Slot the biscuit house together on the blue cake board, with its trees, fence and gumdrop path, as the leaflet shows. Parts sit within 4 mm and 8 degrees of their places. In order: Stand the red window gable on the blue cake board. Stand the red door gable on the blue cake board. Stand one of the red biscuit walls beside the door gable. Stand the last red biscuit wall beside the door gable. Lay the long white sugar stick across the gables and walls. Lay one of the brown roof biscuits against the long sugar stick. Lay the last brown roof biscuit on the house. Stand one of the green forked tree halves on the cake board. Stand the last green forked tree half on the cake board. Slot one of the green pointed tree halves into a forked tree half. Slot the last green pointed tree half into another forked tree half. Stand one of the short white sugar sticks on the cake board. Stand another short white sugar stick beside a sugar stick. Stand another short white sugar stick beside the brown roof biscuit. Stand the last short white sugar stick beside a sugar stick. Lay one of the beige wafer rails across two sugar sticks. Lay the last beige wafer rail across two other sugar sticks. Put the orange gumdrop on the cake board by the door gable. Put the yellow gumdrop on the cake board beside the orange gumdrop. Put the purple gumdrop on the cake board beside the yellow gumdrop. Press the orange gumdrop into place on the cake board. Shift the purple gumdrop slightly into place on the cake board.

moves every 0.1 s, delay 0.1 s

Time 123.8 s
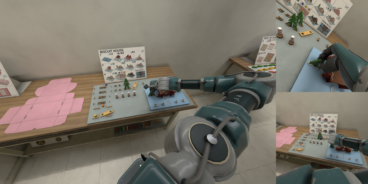C549 R528639371496600506482494598002t515536624i524553626m507553626r490542558l478541553e600559306 E457549

Rt500499500i500501500m500501500
Rt500499500i500502500m500502500
R499499499t500498500i500503500m500503500
Rt500497500i500503500m500503500
Rt500493500i500510500m500509500r500500502l500499502
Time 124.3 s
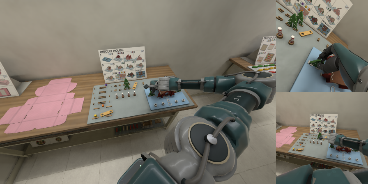C549 R528639371496600506482494598006t515534625i524555626m507555626r490542558l478541553e601559306 E457549

Rt500496500r500498503l500499504
Rr500497504l500500503
Ri500502500r500498504l500500503
R500498499r500500502
R500492499r500500502
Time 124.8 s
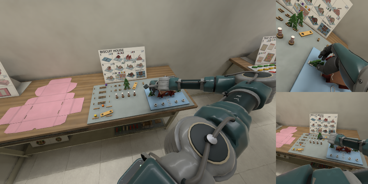C549 R528639371496600506482494598021t515529625i524565626m507564626r490539563l478541557e600559306 E457549

R500486499r500500502l501500501
R500481498r500500502
R499481498r500501502l501499502
R499487499l500499501
hold
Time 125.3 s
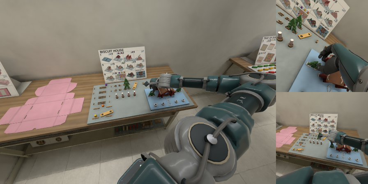C549 R528633371496600506482494598021t515529625i524565626m507564626r490539566l479540559e602559303 E457549

hold
hold
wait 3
Rt499495501i499507502m499496497
Rt499482502i497521502m498484484
Rt500471501i495530501m499479466
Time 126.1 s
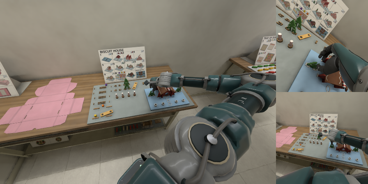C549 R528632371496600506482494598024t515526625i524568627m506562624r490540566l478539559e602559303 E457549

Rt501468498i493532496m501487459
Rt500475496i494522495m501497469
Rt500485497m501500483
Rm500499492
Rm500499496
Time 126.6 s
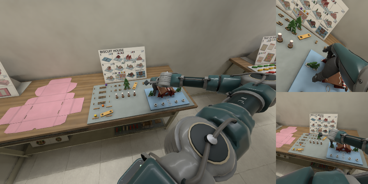C549 R528632371496600506482494598070t515488623i516602625m506544576r490540566l478539559e602559303 E457549

hold
R499498499t500503501i499497501
R494494501t500509501i499491500
R488490504t500514501i500489500
R477490509499500500500t500513500i500491499
R467492513t500512500i500490500
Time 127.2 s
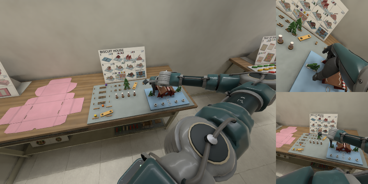C549 R525629372496600506482494598054t515499624i515591625m506544574r490540566l478539559e600559307 E457549

R456496517499500499500t500513500i500487500
R450498520t500514500i500487500
R445499522499499499500t500512500i500488500
R445499522499499499500t500510500i500495500
R445499522t500508500i500495500
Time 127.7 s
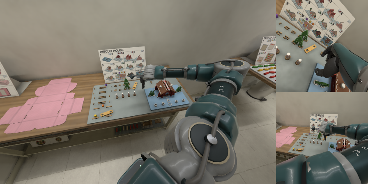C549 R505628381498600504482496598029t515516624i515576625m506544574r490540566l478539559e585558323 E457549

R448500521500500499500t500499500
R454500518t501502499i501491499m500500498r500500497l501500498
R461501515500500500500t500502500i500498500m500500501r499500500l501500500
R472505511500500500500t500504500i500497500m500499500r500500499
R482507507t499500500i499502500m500500501r500500501
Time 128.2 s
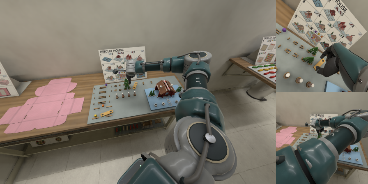C549 R479629391499600502481498598018t515523624i516568625m506543574r490540565l479539559e559558339 E457549

R492505503500500500500t500501500i500498500
Ri500501500l500500501
R500499498
hold
hold
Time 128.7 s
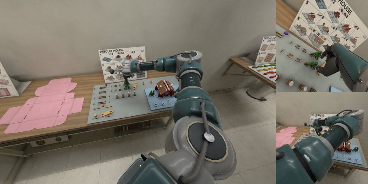C549 R476631393499600502481498598017t515524624i515569625m506543574r490540566l479539560e557559340 E457549

R500502499t500504500i500496500
R500507498
R499511498t500504500i500496500
R499512498t500504500i500495500
R500510499501500500500
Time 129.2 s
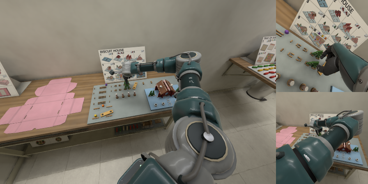C549 R476634393499600502481498598012t515528624i516566625m506543574r490540566l479539560e556560340 E457549

R501507498t500503500i500495500
R500504498t500503500i500495500
Rt499503500i500495500
R500499499t499504500i500495500
Rt500504500i501495500
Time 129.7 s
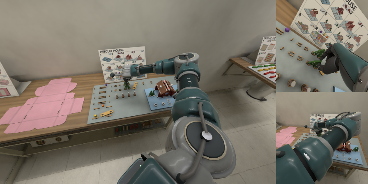C549 R475637393499600502481498598004t515532624i516559626m506544574r490540566l479539560e555561340 E457549

Rt500504500i501495500
Rt500504500i501494499
Rt500501500i500497499
Rt501506498i501494497m500500498r500501498l500500498
Rm500500497r500500497
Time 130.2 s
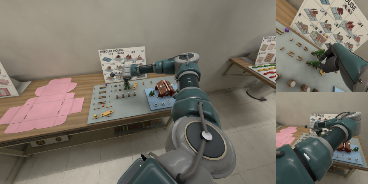C549 R476637393499600502481498598000t515535625i516554626m506544574r490540566l479539560e555561340 E457549

R500498499t501508498i501493498m500500497l501500497
R500491498m500500497r500500497
R500482498m500500497r500500497l501500498
R502472498500501500500i501492498m500500497r500500497l500500498
R507466498500503500500
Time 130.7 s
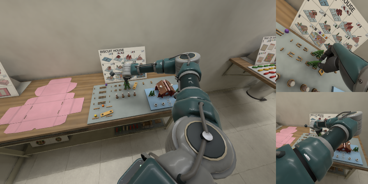C549 R476634393499600502481497598000t515536624i516554626m506544569r490540562l479539556e556560340 E457549

R520464496500508500500m500500497r500501498l500500498
R533465495500513500500
R544472493499518500500
R548478493499519500500m500501499r499501499l500501499
R549485493500520500500
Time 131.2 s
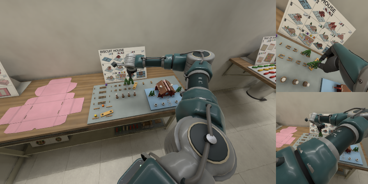C549 R487618392499600503498497600000t515536625i516554626m506544566r491541559l479539554e566556336 E457549

R549488493500520499500
R549490493500521499500
R549490494499521499500
R549489494500520500500
R550489493500520500500
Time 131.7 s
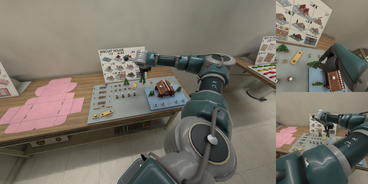C549 R512612389500600502532498595000t515536625i516554626m506545565r490541558l478540553e579556328 E457549

R550490492500520499500
R549490493499520499500
R548490494499520499500
R549490494500521500500
R549490493500520499500e516504483
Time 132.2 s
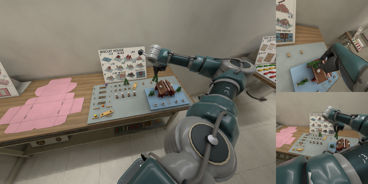C549 R536607387502600502563498578000t515536625i516554626m506545565r490541558l478540553e590557319 E457549

R550490492500520499500
R549489493500520499500
R549490493500521500500
R549493493499520500500
R549497493499520499500
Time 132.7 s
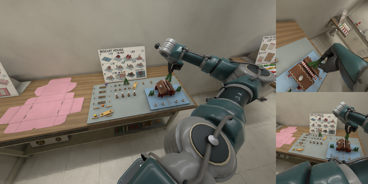C549 R561601385502600501586497551000t515536625i516554626m506545565r490541558l478540553e597557311 E457549

R548505493500519499500
R543513494501518499500
R532522495500513499500
R520527497500509499500
R509525498
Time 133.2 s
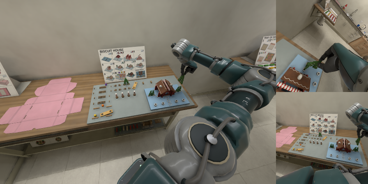C549 R584607382503600500598497521000t515536625i516554626m506545565r490541558l478540553e601557305 E457549

R503519499
R500510498500500500500
hold
hold
hold
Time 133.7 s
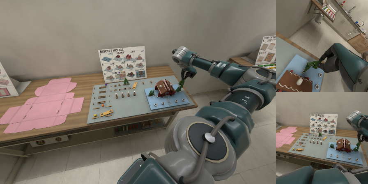C549 R586614382504600500598497519000t515536625i516554626m506545565r490541558l478540553e601557305 E457549

hold
hold
R499499500
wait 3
R499500499502502498500
R499502499503504496500
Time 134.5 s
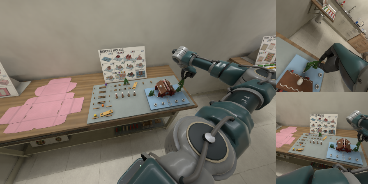C549 R586614382504600500598496518000t515536625i516554626m506545565r490541558l478540553e601557305 E457549

R499504499
R500505499
R500506499
R500507498
R500509498
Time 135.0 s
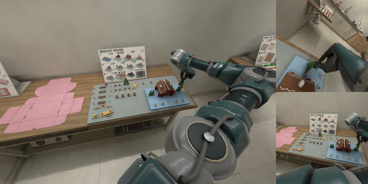C549 R586616383507600502599493515000t515536625i516554626m506545565r490541558l478540553e600556306 E457549

R500511499
R499512499
R499510499
R499506499
hold
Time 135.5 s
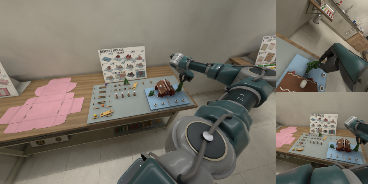C549 R586622383507600502599493515000t515536625i516554626m506545565r490541558l478540553e599556307 E457549

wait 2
R500499498500501499500
R501501498
R501503498
R500505499
R500505499
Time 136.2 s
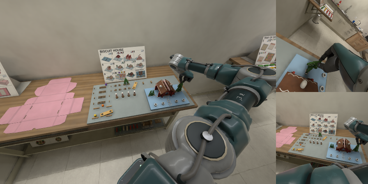C549 R586623382508600502599492515000t515536625i516554626m506545565r490541558l478540553e599556308 E457549

R499505499
R500505499
R499505499
R500505499
R499505498
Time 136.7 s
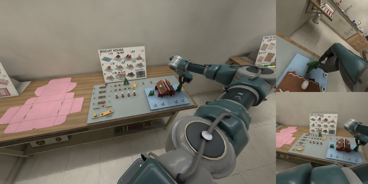C549 R586626382508600502599492515000t515536625i516554626m506545565r490541558l478540553e598556308 E457549

R500505498
R499505499
R499505499
R499505499
R500505499
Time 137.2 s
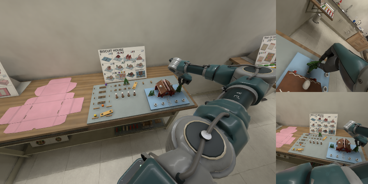C549 R586629382508600502599492515000t515536625i516554626m506545565r490541558l478540553e598556309 E457549

R500505499
R500505499
R499505499
R499504498
hold
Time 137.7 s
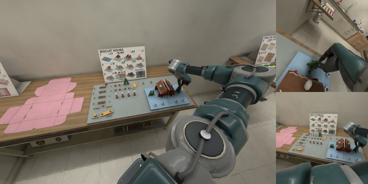C549 R586632382508600502599492515000t515536625i516554626m506545565r490541558l478540553e597556310 E457549

R500500498
hold
hold
R500499499
Rt501505498i501495498
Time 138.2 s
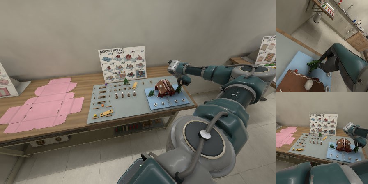C549 R586633382508600502599492515000t515536625i516554626m506545565r490541558l478540553e597556310 E457549

Rt500502499i500498499
Rt500499500i500501500
Rt500499500i500501500
Rt500498500i500502500
Rt500498500i499503500
Rt500495500i499507500m500500501r500500501l500500501
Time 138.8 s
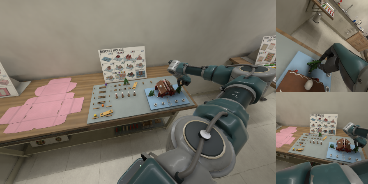C549 R586632382508600502599492515001t515534624i516556626m506545565r490541558l478540553e597556310 E457549

Rt501494500i499509500m500501503r500500502l500500503
Rt500496500m500499507
Rt500499500r500500502l500500503
Ri500501500r500500502
Rm500500502r500500502
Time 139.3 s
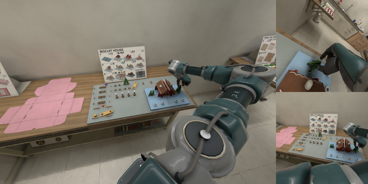C549 R586632382508600502599492515010t515529625i515565626m506544572r490541561l478540557e597556310 E457549

Rm500500502r500500502l501500501
Rr500500502l501500501
Rr500500502
Rr500500502l500499501
hold
Rr500499501
Rr500499501l501500501
R500497499t500498500i499501500l501500501
R500491499t500495500i499505500
R500484498
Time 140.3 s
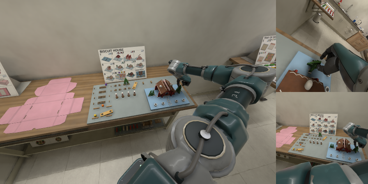C549 R586632382508600502599492515011t515528625i515565626m506544574r490540566l479539559e597556310 E457549

R499477498
R497473499500499500500
R484476502500494500500
R471482506500489500500
R458491509500484500500
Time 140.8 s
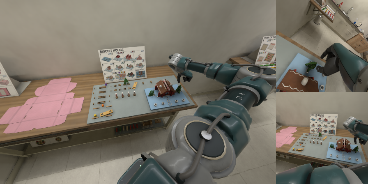C549 R580620384507600502597492522017t515524625i515569626m506544574r490540566l479539560e598556309 E457549

R453497510499481500500
R450501510499480500500
R451501510499480500500
R451501510500480501500
R451501510500480501500
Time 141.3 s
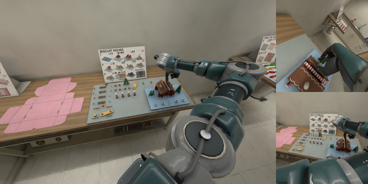C549 R557620389506600503585493553017t515524625i515569626m506544574r490540566l479539560e592557317 E457549

R451501510500480501500
R451501510499480500500
R451501510499480501500
R451501510500480501500
R452501510500480501500
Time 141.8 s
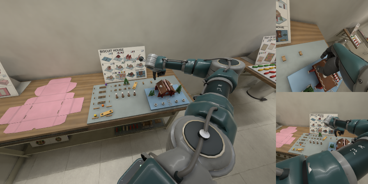C549 R535621394504600503564495577017t515524625i515569626m506544574r490540566l479539560e585558324 E457549

R452501510500480500500e479499517
R451501510500480500500e478499516
R451500510500480501500e478498515
R451502509499480501500
R452501510500480501500
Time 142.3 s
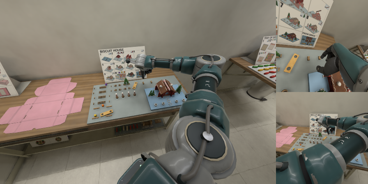C549 R510622399502600503534496594017t515524625i515569626m506544574r490540566l479539560e574558332 E457549

R451501510500480501500
R452501510500480501500
R452502509500481501500
R454503509500481501500
R459505508500483501500e472501510
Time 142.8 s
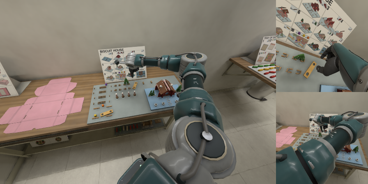C549 R486624404500600502500498600017t515524625i515569626m506544574r490540566l479539560e560560338 E457549

R466509507500486500500
R477513504501490500500
R487515501500494500500
R495510500
hold
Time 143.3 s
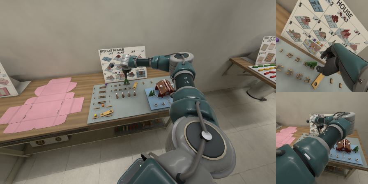C549 R473630407500600502481499598017t515524625i515569626m506544574r490540566l479539560e550561342 E457549

R500500498501500501500
hold
hold
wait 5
R500504498t501506500i501493500
R500509498
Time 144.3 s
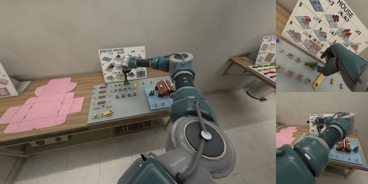C549 R473630407499600502481498598017t515524625i515569626m506544574r490540566l479539560e549562342 E457549

R500513498t501506500i501492500
R500512498t500505500i501492500
R500509498t500504500i501493500
R500505499t500505500i501492500
R500502499t500505500i501493499
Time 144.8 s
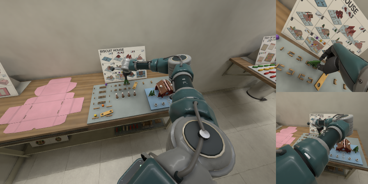C549 R473636407499600502481498598003t515533625i516557626m506544574r490540566l479539560e548564342 E457549

Rt499505500
Rt499502499i500496499
Rt500506498i501492498m500500498r500500499l500500499
Rt501506497i501491497m500500497r500500497l500500497
Rt501508498i501490497m500500497
